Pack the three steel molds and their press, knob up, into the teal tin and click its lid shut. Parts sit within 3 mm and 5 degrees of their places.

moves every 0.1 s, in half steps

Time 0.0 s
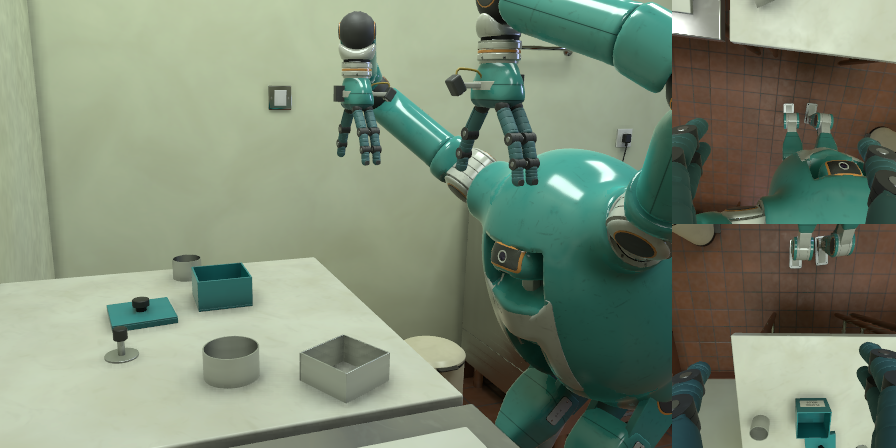C512 R508529546500600500538500408126t500425646i512574647m488574647e519498614 L556523462500600499461501592126t500575645i512426647m488426647e600494410

hold
B504498500
B513494500
B525489500
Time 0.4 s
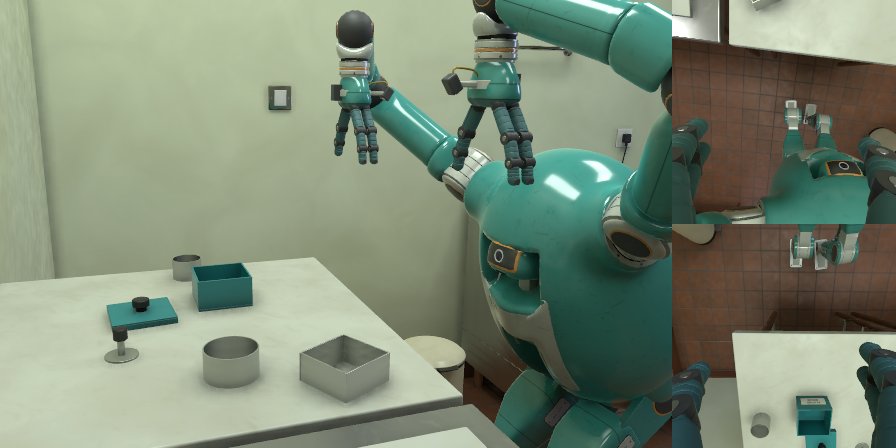C512 R505528546499600500538501408126t500425646i512574647m488574647e517498614 L553523463500600499461500592126t500575645i512426647m488426647e597494410

B536484500
B546480500
B552477500
B555476501
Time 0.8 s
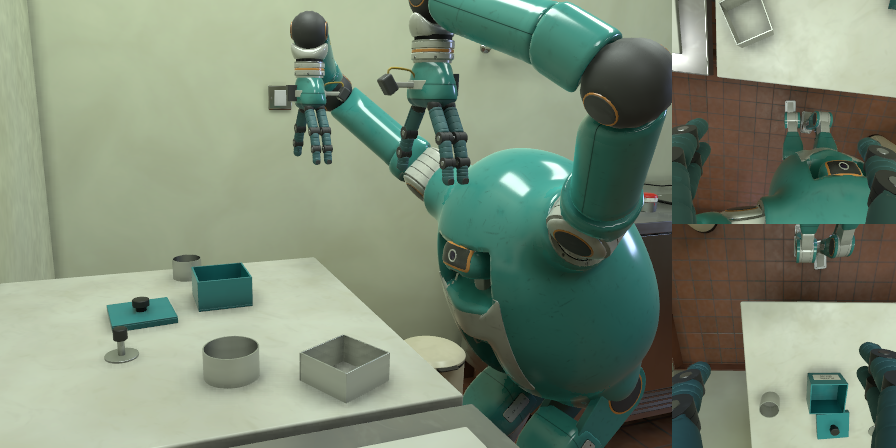C512 R481529547500600500538501408126t500425646i512574647m488574647e496498614 L529523463500600499461501592126t500575645i512426647m488426647e577494411

B555476501
B552477500
B546480500
B537484500
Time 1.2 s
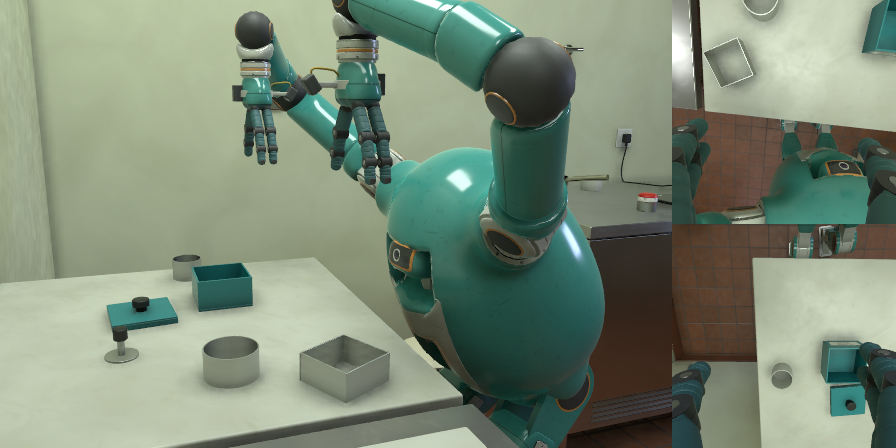C512 R456529547500600500538500408126t500425646i512574647m488574647e471498614 L505523463501600499461501592126t500575645i512426647m488426647e552494411

B527488500
B515494500
hold
hold
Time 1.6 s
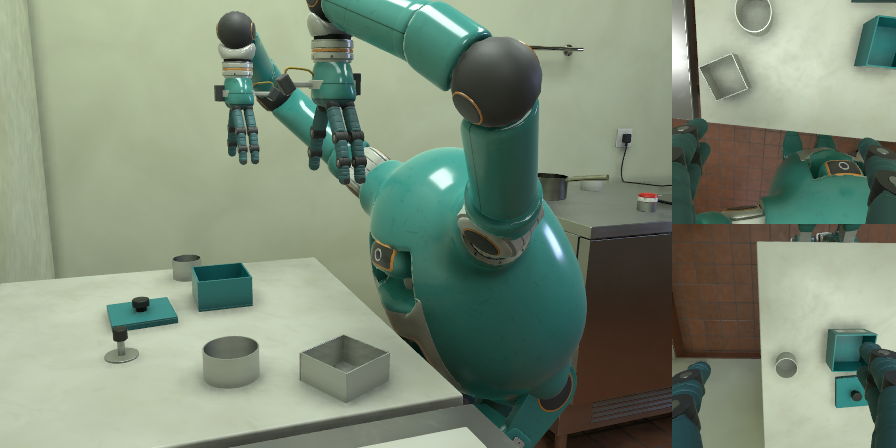C512 R451529547500600500538500408126t500425646i512574647m488574647e462498614 L499523463501600499461501592126t500575645i512426647m488426647e543494411

hold
hold
hold
hold
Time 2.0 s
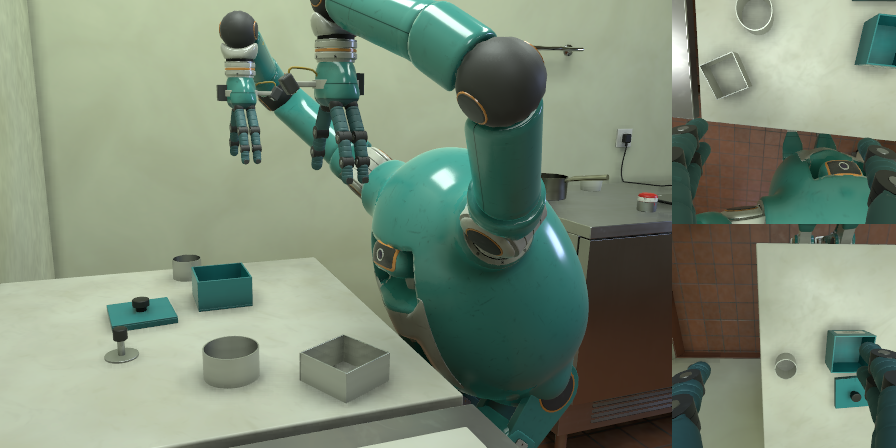C512 R451529547500600500538500408126t500425646i512574647m488574647e463498614 L499523463500600499461501592126t500575645i512426647m488426647e543494411

hold
R498502499t500503500i500497500m500497500 L501502496t500497500i500503500m500503500
R493506497t500512500i500489500m500489500 L500506494t500488500i500512500m500512500
R484512496500498500500i500488500m500488500 L501512487t500488500i500512500m500512500
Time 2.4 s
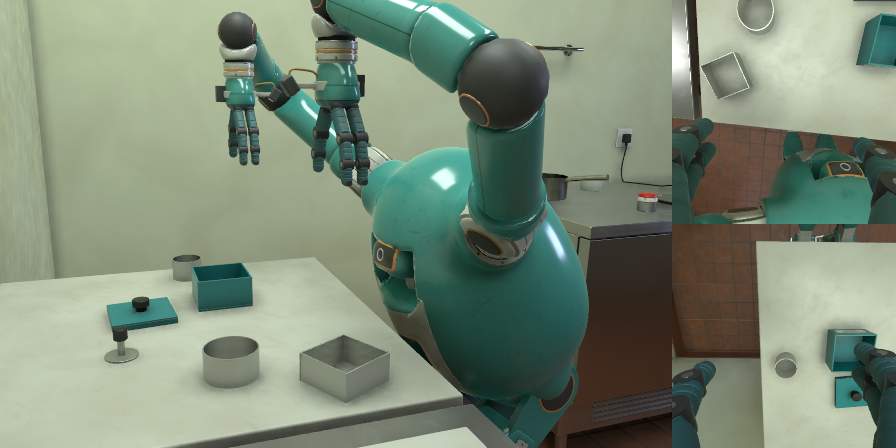C512 R450530547500600500538501408116t500433646i512566647m488566647e462499614 L500524462500600499461501592116t500568646i512434647m488434647e544495410

R481518495500496500500t500510499i500489499m500489499 L503518482500502500500t500490500i500511500m500511500
R475524492498490499500t500507499i500490499m500490499 L503524475500504500500t500493500i500511500m500511500
R469526490498486499500t500506500i500489500m500489500 L503528469500506500500t500494500i500511500m500511500
R467526491499484497500t500506500i500488500m500488500 L506534464500508500500t500494500i500511500m500511500
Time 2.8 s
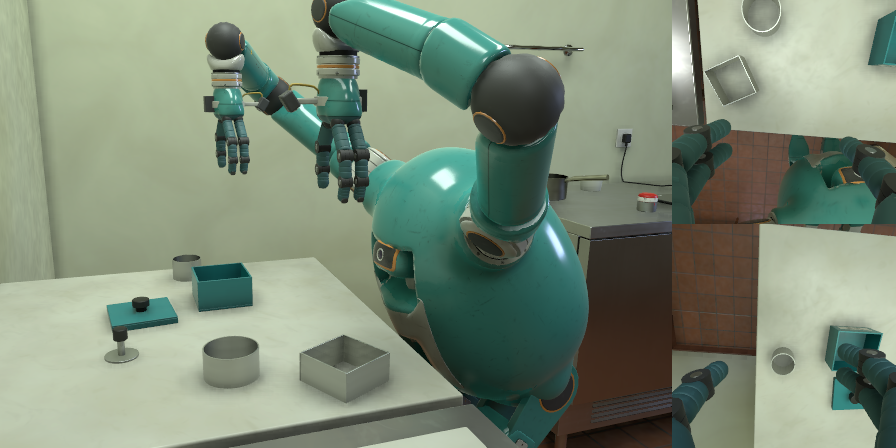C512 R444535545500600500546499411094t500442646i512553647m488553647e460501613 L500530456500600500464501593093t500558646i512447647m488447647e547499407

R468526489498480499500t500506500i500487500m500487500 L505536461500510500500t500494500i500511500m500511500
R469526490498480499500t500508500i500488500m500488500 L505536459500512500500t500493500i500511500m500511500
R469526490498480499500t500508500i500488500m500488500 L505538459500512500500t500492500i500511500m500511500
R469528490498480499500t500509500i500488500m500488500 L506538462500512500500t500491500i500512500m500512500
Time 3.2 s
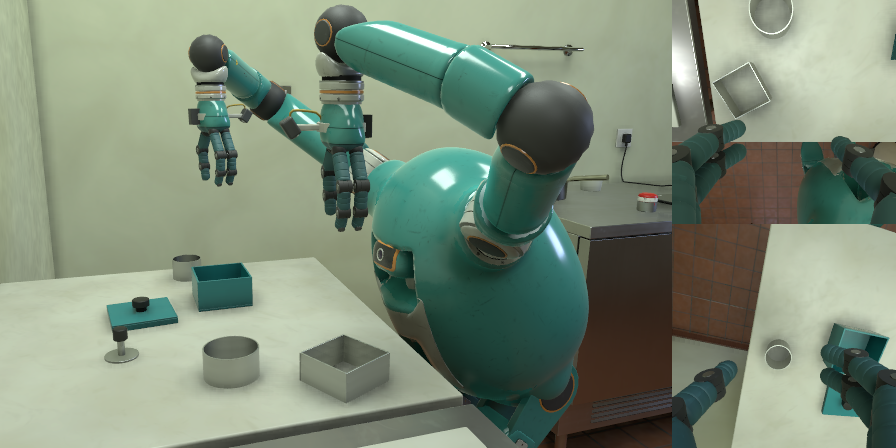C512 R437541543502600499559498419070t500451646i512538647m488538647e457504612 L502538447501600500473500596072t500549646i512460647m488460647e553506401

R469528492498482499500t500509500i500488500m500488500 L505538461499512502500t500491500i500512500m500512500
R471526493496482499500t500509500i500488500m500488500 L505538461499512502500t500491500i500505500m500505500
R471526491496480499500t500509500i500488500m500488500 L506540464500512500500t500491500i500505500m500505500
R471528491498480499500t500512500i500488500m500488500 L505542465500512500500t500489500
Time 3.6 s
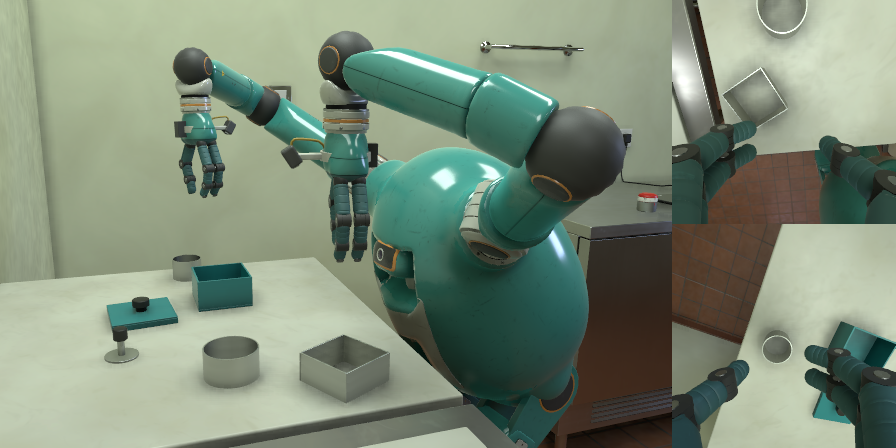C512 R431547541504600497570496429045t500462646i512524647m488524647e454507610 L503547439500600500482500598053t500539646i512469647m488469647e559512398

R473530492499480497500t500512500i500495500m500495500 L505542465500512500500t500498499i500504499m500504499
R473530492499480497500t500512500i500495500m500495500e491508490 L503542469500512500500t500490498i500510498m500510498
R473532492498482499500t500512500 L502542473500510500500t500498500i500501500m500501500
R475532492498482499500t500503499i500497499m500497499 L503542475500510500500t500490498i500505499m500505499
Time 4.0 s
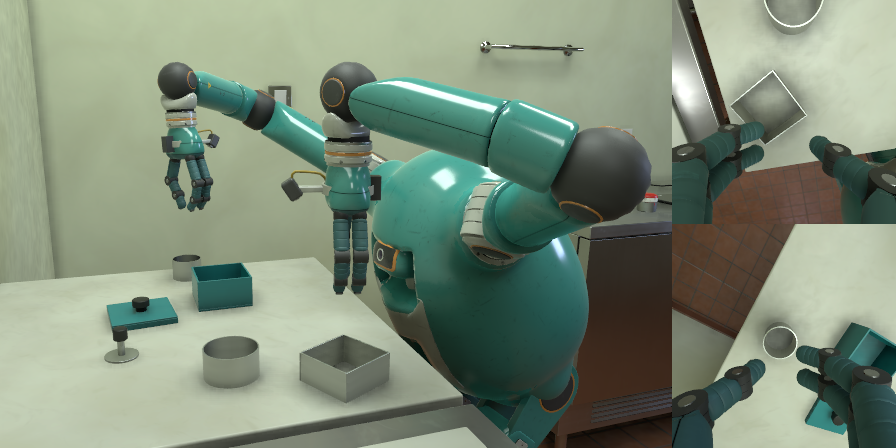C512 R425554539506600497580494440025t500476646i512518647m488518647e452509607 L504557432500600501490500599040t500531645i512474646m488474646e565517396

R477534493498480499500t500510497i500491497m500491497 L504542480502510501500t500499501i500496501m500496501
R479532494498480499500t500503500i500499500m500499500 L502540484502508501500
R481532495498482499500t500508498i500496499m500496499 L502538490500506500500t500502501
R484536496498484499500t500499501i500504501m500504501 L502534494
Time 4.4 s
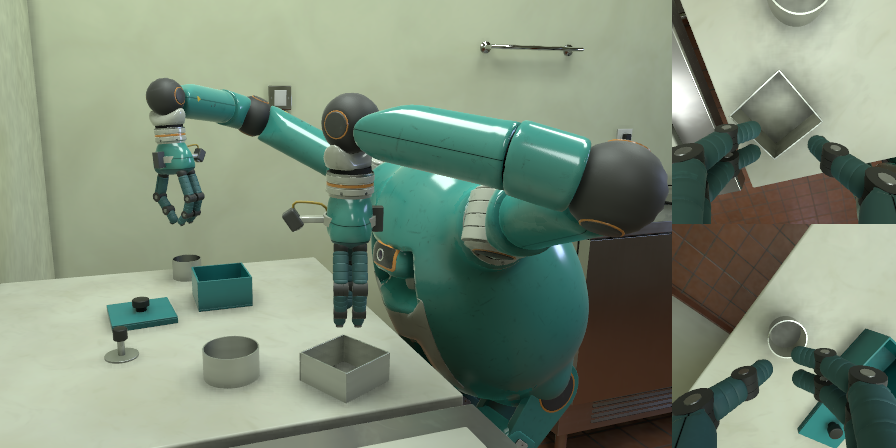C512 R420561538507600497588492453014t500483644i512514645m488514645e449513605 L504565429500600501496499600041t500530646i512471647m488471647e569520395

R486538497498486499500t500502500i500499500m500499500 L501528496499502502500
R490534498498492499500t500499501i500503501m500503501 L501518498
R494528498500496500500 L500512500
R496520499t500499501
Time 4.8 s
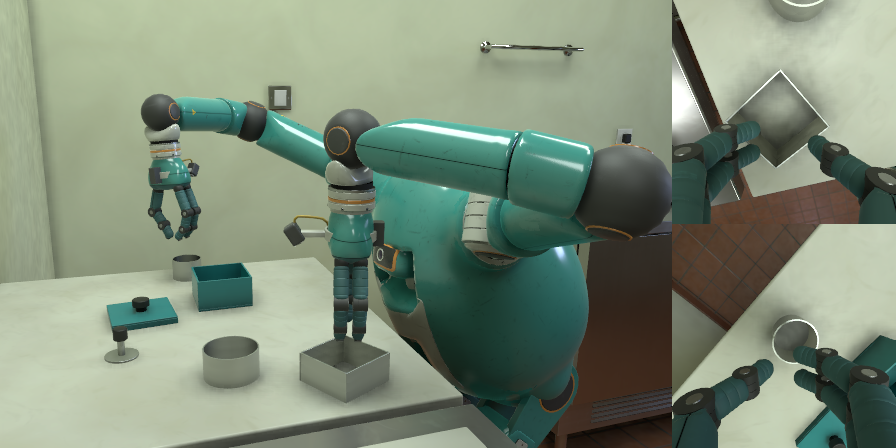C512 R419568537508600497590491458017t500482645i512516646m488516646e447516605 L504569429500600501496499600042t500530646i512471647m488471647e570521394

R498512499500498500500
R500504500
hold
hold
L497510497
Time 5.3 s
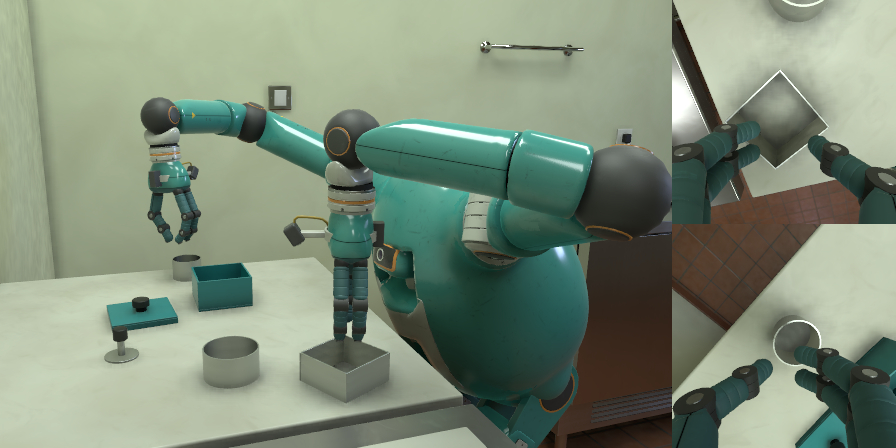C512 R418569537508600497591491459018t500481645i512517646m488517646e447516605 L504569429500600501496499600042t500530646i512471647m488471647e570521394

R500500500 L496522494501500498500
L497536497
L498542499t500504500i500496500m500496500
L500536500500502500500t500512500i500488500m500488500
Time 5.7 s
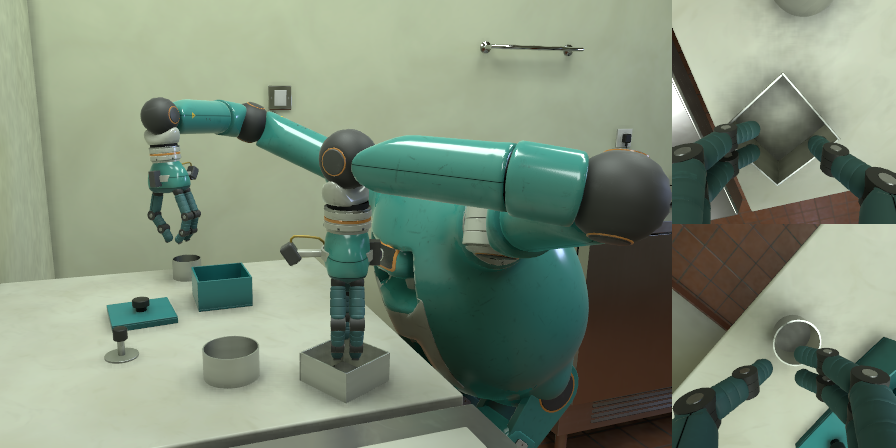C512 R418569537508600497591491459018t500481645i512517646m488517646e447516605 L503576428501600501496499600043t500531646i512471647m488471647e570522394

L500524500t500518500i500482500m500482500
L500512500
Lt500513500i500487500m500486500
Lt500516499i500485499m500485499
Lt500519499i500483499m500483499
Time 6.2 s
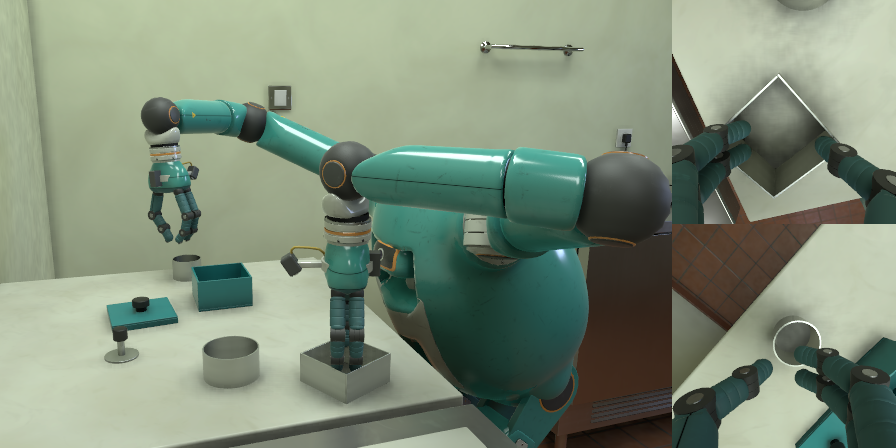C512 R418569537508600497591491459018t500481645i512517646m488517646e447516605 L503579428500600501497499600056t500536645i512463647m488463647e570523394

Lt500521500i500481499m500481499
Lt500524500i500480499m500479499
Lt500527499i500478498m500477498
Lt500529498i500476498m500475498
L501506498501500498500t500532498i500474498m500474498
L501502498t500534497i500473497m500473497
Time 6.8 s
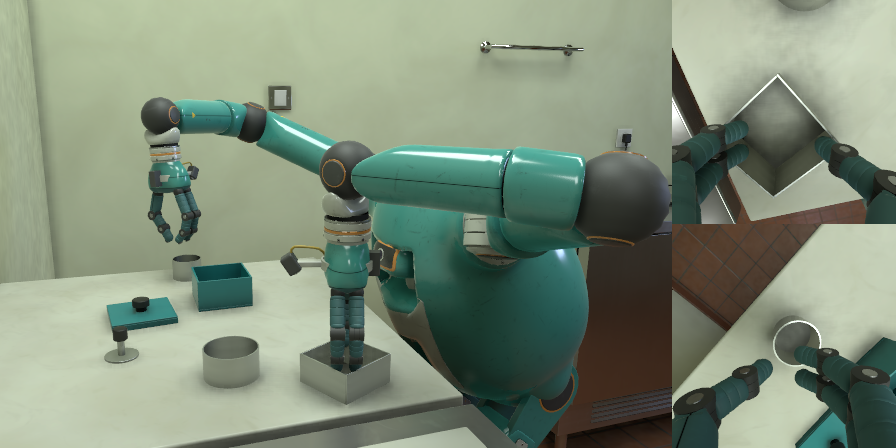C512 R418569537508600497591491459018t500481645i512517646m488517646e447516605 L503579428500600500497500600058t500536645i512461646m488461646e569523394

L501496498t500537496i500472497m500472497e503492503
L500488500t500539496i500470497m500470497
L498472506t500541494i500470496m500469496
L494458509t500543493i500468496m500468496
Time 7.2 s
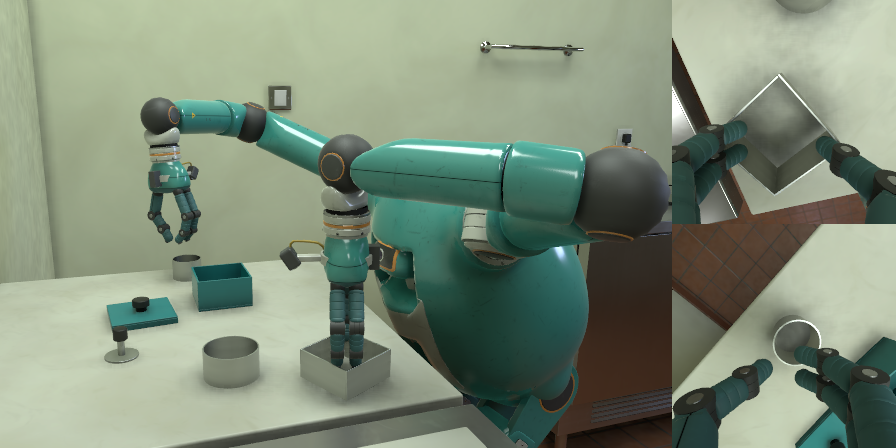C512 R418569537508600497591491459018t500481645i512517646m488517646e447516605 L503576428501600501497499600060t500537645i512460646m488460646e569521394

L486452518500502500500t500545492i500467496m500466495
L478452528500506500500t500547491i500465495m500465495
L471458540500508500500t500548491i500464495m500464494
L466466549500510500500i500462494m500462494
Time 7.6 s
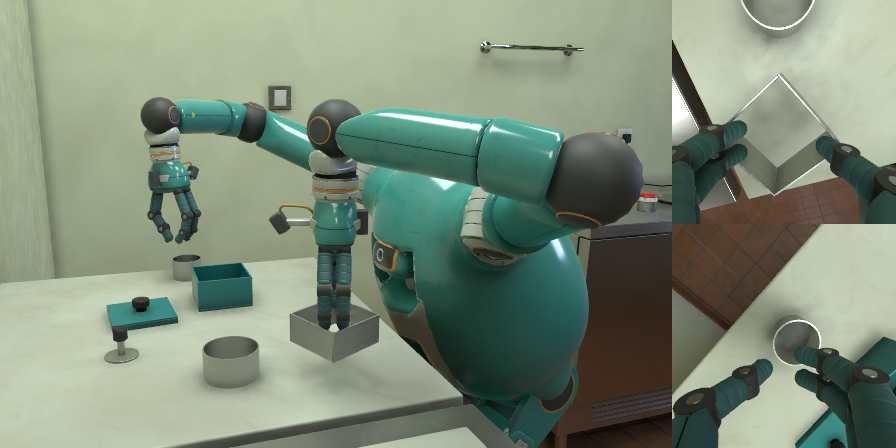C512 R418569537508600497591491459018t500481645i512517646m488517646e447516605 L499565434501600501501499600060t500537645i512460646m488460646e561517395

L460474559500512500500i500461494m500461493
L455482566500512500500i500460493m500460493
L449486575500514500500i500458492m500458492e417470530
L445490580500516500500i500457492m500457492e414470537
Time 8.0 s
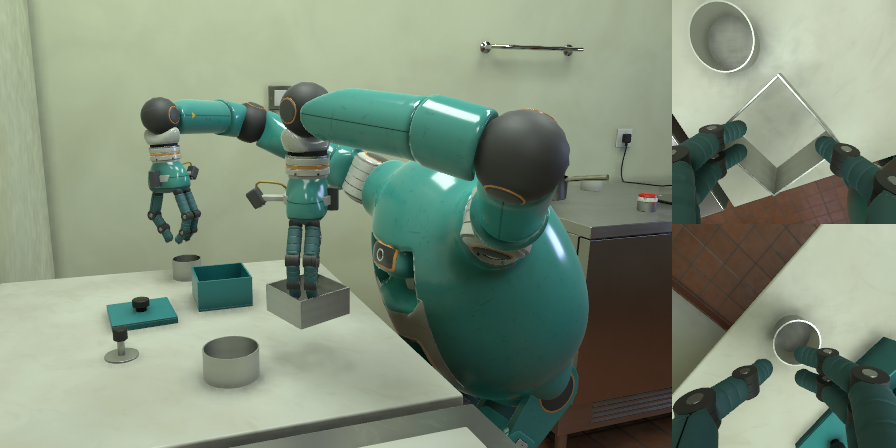C512 R418569537508600497591491459018t500481645i512517646m488517646e447516605 L489561449501600500511500599060t500536645i512459646m488459647e544512400

L444496583499518502500i500457491m500456491e412476545
L443500585499518502500i500456490m500456490e412484549
L441500584500516500500i500456490m500455490e414486556
L441500584502516501500i500455490m500455489e418490562
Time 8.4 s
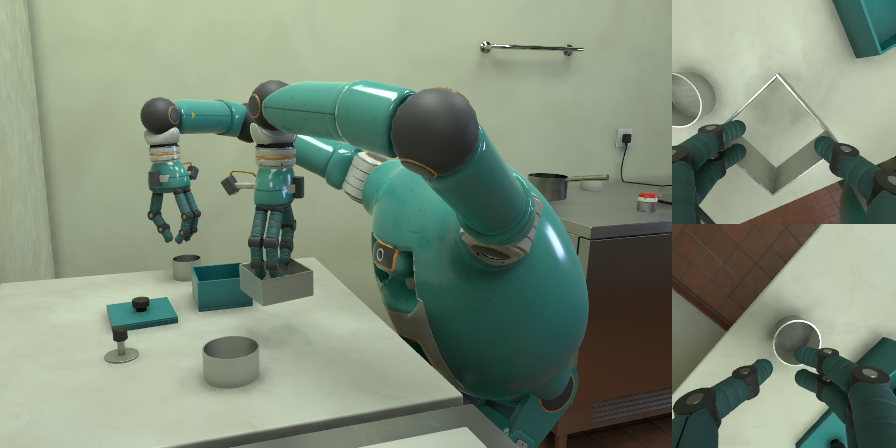C512 R418569537508600497591491459018t500481645i512517646m488517646e447516605 L476560467501600499524501597060t500535645i512459647m488458647e524507411

L442500587501516503500i500454489m500454489e424492567
L443500585499516502500m500454488
L441500584499516502500i500453488m500453488
L441502584500516500500m500452487
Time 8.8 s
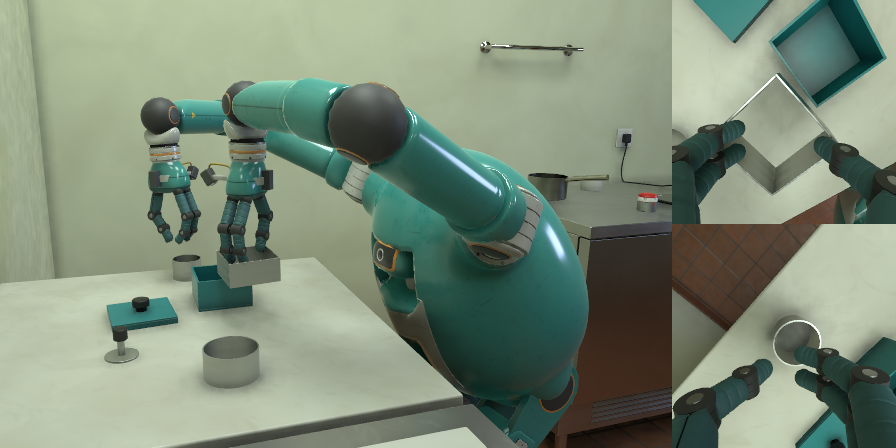C512 R418569537508600497591491459018t500481645i512517646m488517646e447516605 L462560486500600498536501593060t500535645i512458647m488458647e507507427

L445504580500512500500i500452487
L451506571501508503500e459502572
L465508551
L479508531t500550492
